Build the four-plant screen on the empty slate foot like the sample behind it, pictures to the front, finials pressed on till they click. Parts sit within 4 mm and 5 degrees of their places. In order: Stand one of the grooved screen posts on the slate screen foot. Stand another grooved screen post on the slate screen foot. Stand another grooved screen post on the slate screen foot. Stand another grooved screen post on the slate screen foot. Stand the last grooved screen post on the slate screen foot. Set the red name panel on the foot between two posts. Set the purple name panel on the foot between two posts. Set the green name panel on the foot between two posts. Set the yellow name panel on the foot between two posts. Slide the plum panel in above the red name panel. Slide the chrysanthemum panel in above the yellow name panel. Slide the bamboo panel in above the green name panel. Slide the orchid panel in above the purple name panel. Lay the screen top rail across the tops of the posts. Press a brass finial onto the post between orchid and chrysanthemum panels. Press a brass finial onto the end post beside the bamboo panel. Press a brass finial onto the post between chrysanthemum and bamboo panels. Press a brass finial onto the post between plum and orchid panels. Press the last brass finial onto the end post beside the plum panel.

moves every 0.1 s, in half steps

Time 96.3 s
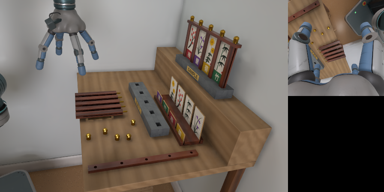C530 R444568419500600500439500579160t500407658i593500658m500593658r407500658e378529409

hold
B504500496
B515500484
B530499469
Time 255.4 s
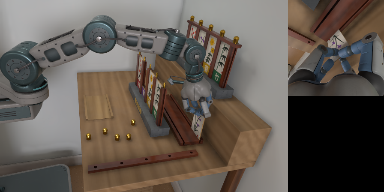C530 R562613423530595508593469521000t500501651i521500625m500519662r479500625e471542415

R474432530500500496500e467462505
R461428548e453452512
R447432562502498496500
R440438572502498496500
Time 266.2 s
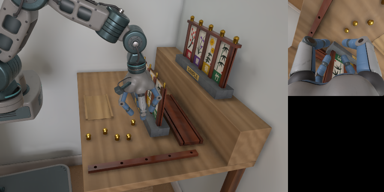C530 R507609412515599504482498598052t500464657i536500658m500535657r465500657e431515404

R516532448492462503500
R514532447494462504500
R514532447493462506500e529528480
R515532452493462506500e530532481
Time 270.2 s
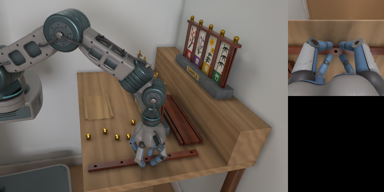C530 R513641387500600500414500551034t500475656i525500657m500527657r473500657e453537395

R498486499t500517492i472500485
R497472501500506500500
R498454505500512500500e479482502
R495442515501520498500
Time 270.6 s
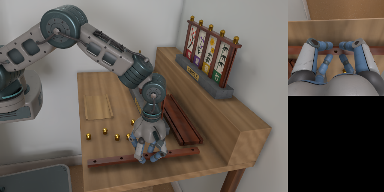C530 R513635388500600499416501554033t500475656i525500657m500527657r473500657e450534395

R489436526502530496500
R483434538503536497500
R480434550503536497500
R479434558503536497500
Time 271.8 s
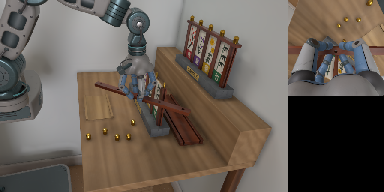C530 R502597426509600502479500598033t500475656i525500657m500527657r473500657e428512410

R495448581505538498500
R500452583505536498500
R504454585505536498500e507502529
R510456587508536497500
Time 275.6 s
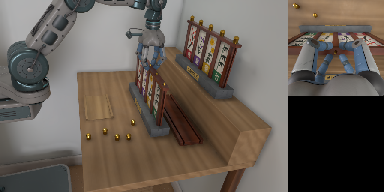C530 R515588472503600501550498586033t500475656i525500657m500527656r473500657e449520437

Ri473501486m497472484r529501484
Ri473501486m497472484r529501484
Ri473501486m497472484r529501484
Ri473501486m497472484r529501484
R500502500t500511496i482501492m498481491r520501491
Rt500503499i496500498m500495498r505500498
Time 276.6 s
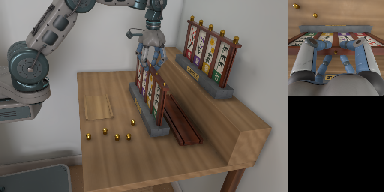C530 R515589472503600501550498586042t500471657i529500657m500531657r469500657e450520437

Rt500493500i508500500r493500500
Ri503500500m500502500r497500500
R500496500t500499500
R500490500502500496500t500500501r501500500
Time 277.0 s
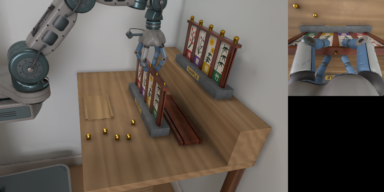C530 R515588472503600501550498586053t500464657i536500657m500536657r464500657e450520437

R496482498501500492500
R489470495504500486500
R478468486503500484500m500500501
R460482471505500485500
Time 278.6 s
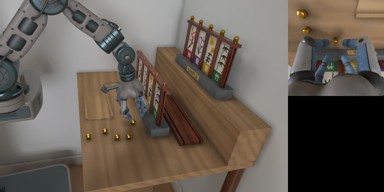C530 R500630440520598506549485586053t500464658i536500657m500536658r465500657e435519416

R497532497
R500514500
hold
hold
R500502500t500503500i498500501m500497500r502500501
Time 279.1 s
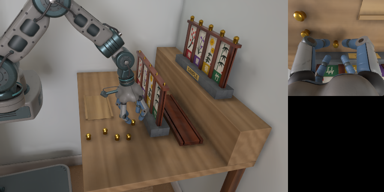C530 R500633439520598506549485586053t500464658i536500657m500536658r465500657e437521417

R501506498t500512500i489500501m500488500r511500501
R501512498t500512500i488500500r512500500
R501518498t500506498i492500497m500491497r508500497
R501524498t500503499i495500499m500496499r504500499
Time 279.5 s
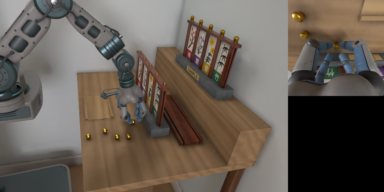C530 R500635439520598506549485586033t500475658i526500658m500526658r474500658e438522417

R501526498t500506498i491500497m500491497r509500497
R500520500t500512496i483500493m500483493r517500493
R502512501t500500501i501500501m500501501r499500501
R500506500i506500503r494500503
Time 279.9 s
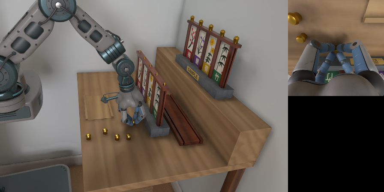C530 R501639439520598506549485586015t500482655i516500654m500516654r484500654e440524418

Rt500493503i509500504m500509504r491500504
Rt500497501i505500502m500505502r496500502
Ri501500501m500501501
hold
Rt500505500i495500500m500495500r505500500
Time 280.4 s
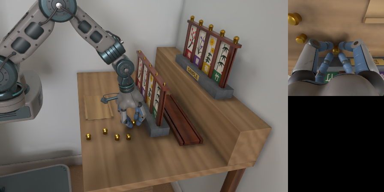C530 R500640439520598506549485586029t500476658i524500658m500524658r476500658e440524418

Ri494500500m500495500
Rt500505500i494500500m500494500r506500500
Rt500505500i494500500m500495500r506500500
Rt500505500i494500500m500494500r506500500
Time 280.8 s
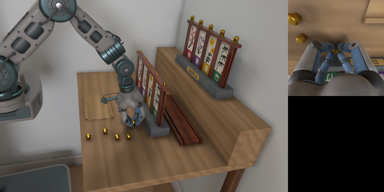C530 R500640439520598506549485586018t500482658i518500658m500519658r481500658e440524418

Rt500501499i498500499m500498499r502500499
Rt500508495i486500492m500485492r514500492
Rt500517490i474500483m500473483r526500483
Rt500522487i467500477m500466477r534500477
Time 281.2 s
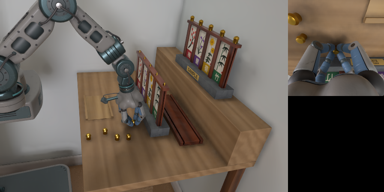C530 R500640439520598506549485586014t500484657i516500657m500517658r483500657e440524418

hold
R500494500t500520488
R500484500r532500478
R500466504
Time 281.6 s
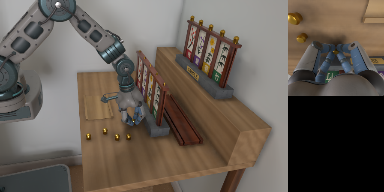C530 R500638439520598506549485586013t500484656i515500657m500516657r484500657e439523418

R503442508
R507422518
R509408528
R508402536
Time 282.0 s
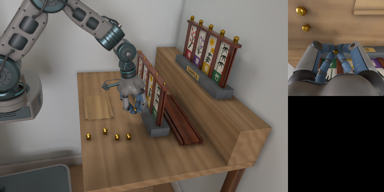C530 R502623442520598506549485586013t500484656i515500657m500516657r484500657e434517417

R506398540
R506398542
R507400544e483488508
R509402548e493496512
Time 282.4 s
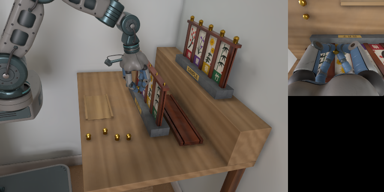C530 R503602451520598506549485586013t500484656i515500657m500516657r484500657e429513418

R515406550
R524414559
R537424564
R543442561
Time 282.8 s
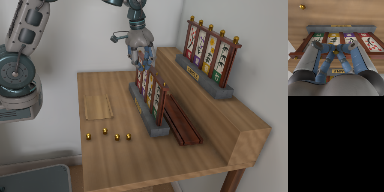C530 R508583463520598506549485586013t500484656i515500657m500516657r484500657e432513424

R542464553
R531486538
R519500521
R509506509
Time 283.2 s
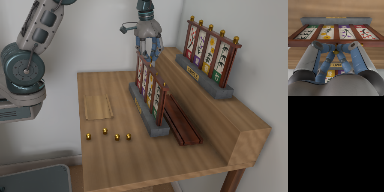C530 R514579471520598506549485586013t500484656i515500657m500516657r484500657e439515432

hold
hold
hold
R499500502
R500504500500502496500
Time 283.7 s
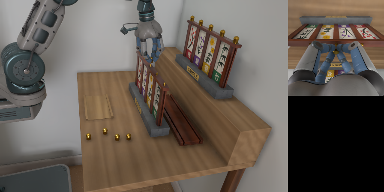C530 R515580471520598506549485586013t500484656i515500657m500516657r484500657e439515432

R500510500501502494500
R500510500501500492500
R502510501
R499512502
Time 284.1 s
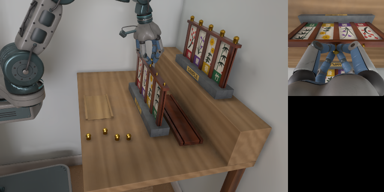C530 R515582471525597506549482586013t500484656i515500657m500516657r484500657e437515431

R499512502t500519489m500467477r533500477
R500510500
R501506498
hold
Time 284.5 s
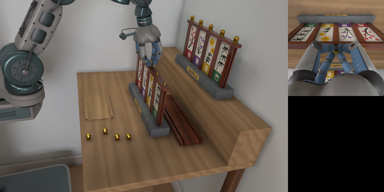C530 R515584472525597506548482586013t500484656i515500657m500516657r484500657e438515431

hold
R500500500
R500506500
R500514500
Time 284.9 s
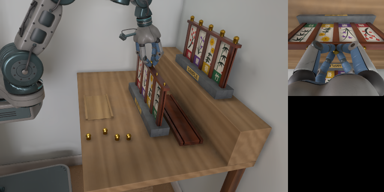C530 R515584472525597506548482586013t500484656i515500657m500516657r484500657e438515431

hold
hold
R500506500
R500500500
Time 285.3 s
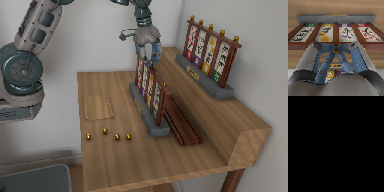C530 R515584472525597506548482586013t500484656i515500657m500516657r484500657e437515431

R500496500
R500494500
hold
hold
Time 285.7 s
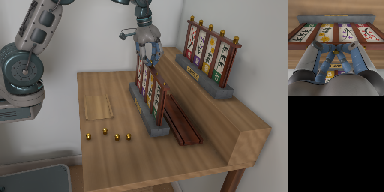C530 R515584472525597506548482586013t500484656i515500657m500516657r484500657e438515431

hold
R500500500t500510495i483500491m500482490r518500490
R500504500t500499500i501500500m500500499r500500499
Rt500498500i502500500m500502500r498500500
R498502499t500496500i504500500m500504500r496500500
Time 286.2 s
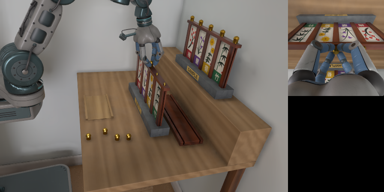C530 R515584472525597506548482586018t500482657i518500658m500519657r481500657e438515431

Rt500492500i509500500m500509500r492500500
Rt500491501i510500500m500509500r491500500
R500494500t500495501i506500500m500506500r494500500
R500482500m500502500r498500500
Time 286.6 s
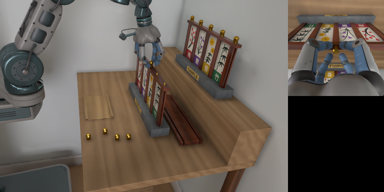C530 R515583472525597506549482586034t500474658i526500657m500527657r473500657e437515431

R499470497499496502500
R496464494499488502500
R488468482497478503500
R481480468495472502500
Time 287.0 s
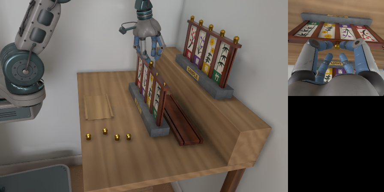C530 R514577469523597507539484591034t500474658i526500657m500527657r473500657e437513430

R474496456496466505500
R469510447496462505500
R468520440496460505500
R467530437497460503500
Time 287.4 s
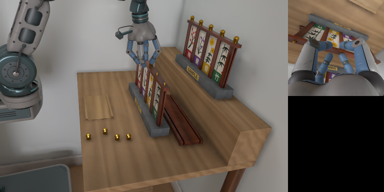C530 R507579458518598509513488598034t500474658i526500657m500527657r473500657e431511421

R468538438498460504500
R469546441498460504500
R471550441498462504500
R474554445498462504500
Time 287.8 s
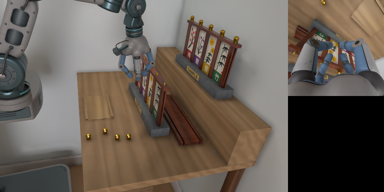C530 R500589445512598513485489598034t500474658i526500657m500527657r473500657e427511413

R476558446498460504500
R477562444499460502500e498516471
R477562444499462502500
R477560444499462502500
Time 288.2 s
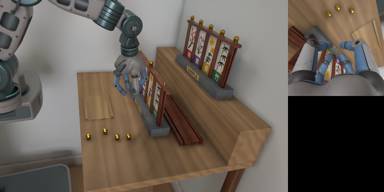C530 R495602434507599515457489590034t500474658i526500657m500527657r473500657e426513407

R478560446502460501500
R478560446502460501500
R473558442502460501500
R476558446502460501500
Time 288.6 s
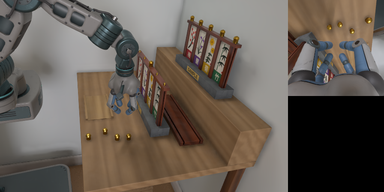C530 R490615422501598518433488573034t500474658i526500657m500527657r473500657e427516402

R479560449503462499500
R480560456504464500500
R483558469504468502500
R491556481502474501500
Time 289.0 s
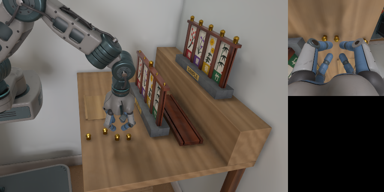C530 R486627414496598520417485554034t500474658i526500657m500527657r473500657e430520397

R496544489501484498500
R498530495501492498500
R498514499
hold
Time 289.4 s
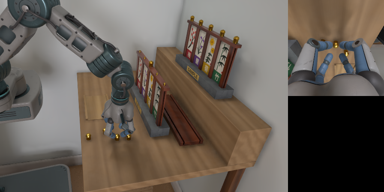C530 R485633413495598521414486549034t500474658i526500657m500527657r473500657e434523397

hold
hold
hold
R501508503t500502499i497500499m500497499r503500499
R501516503499500502500t500507497i490500496m500489496r510500496
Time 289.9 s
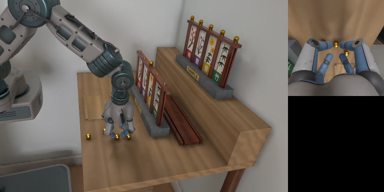C530 R485633414495598520414486549033t500474657i526500657m500526657r474500657e434524397

R501526503t500503499i496500499m500496499r504500499
R500530500t500507498i490500496m500490496r510500496
R500526500t500497502i504500502m500504502r496500502
R500516500t500502500i497500499m500496499r503500499
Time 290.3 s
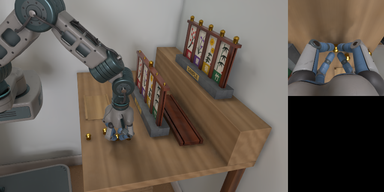C530 R485639414494598520414485549019t500480656i518500655m500518655r482500655e437526397

Rt500496502i506500503m500505503r495500503
R499502502
Ri504500502
hold
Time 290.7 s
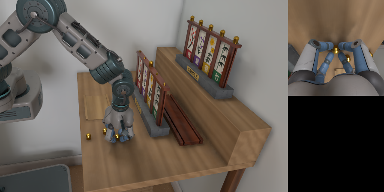C530 R486640414495598520414485549027t500477658i523500657m500523657r477500657e437527397

hold
Rt500505500i495500500m500495500r505500500
hold
Rt500506500i495500500m500495500r505500500
Rt500506500i495500500m500495500r505500500
Rt500501500i499500500m500499500r501500500
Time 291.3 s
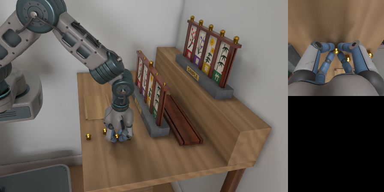C530 R485640414495598520414485549018t500482658i519500658m500519658r482500658e437527397

Rt500508495i487500493m500487493r513500493
Rt500516490i475500485m500474484r525500485
R500500500t500522486i467500478m500467477r532500478
R500494500i469500479
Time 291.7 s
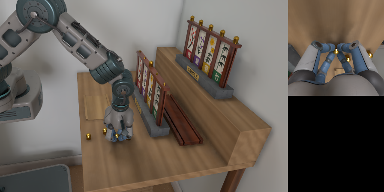C530 R485640414495598520414485549014t500483657i517500657m500517657r484500657e437527397

R500484500t500520488
R502468501498506499500
R505450502498514499500
R513436506497522501500e471478502
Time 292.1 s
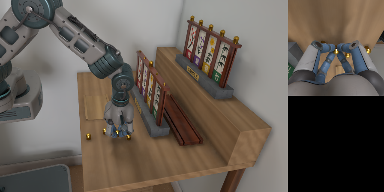C530 R486634414496598520417486553014t500484656i517500657m500516657r484500657e434523398

R523430508497532501500
R529430508497538501500
R536430512497538501500
R540430513497540501500
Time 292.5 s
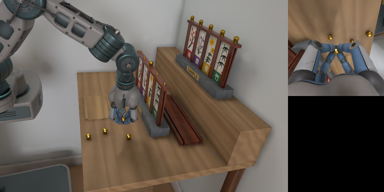C530 R492619416500598518433487573014t500484656i517500657m500516657r484500657e430519399

R541430516497540501500
R541430516497540501500
R541432516498540499500
R541432516498540499500
